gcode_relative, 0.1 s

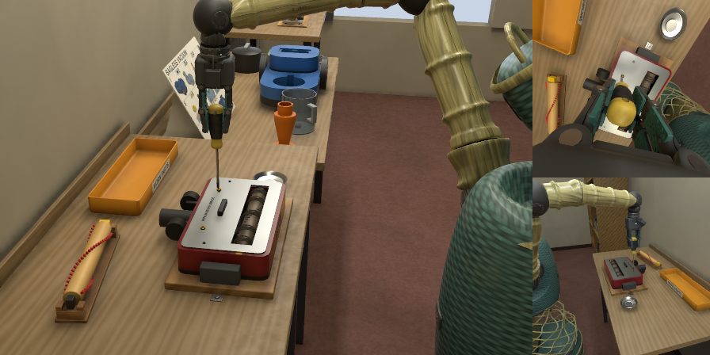R 682 -284 209, 0 0 -100, -100 -8 0, 31. Camera 432 1051 744, 9 -89 -44, -99 -11 2

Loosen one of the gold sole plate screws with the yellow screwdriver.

G91 G1 X0.0 Y0.0 Z-1.8 A0.0 B0.0 C2.3 S21.1
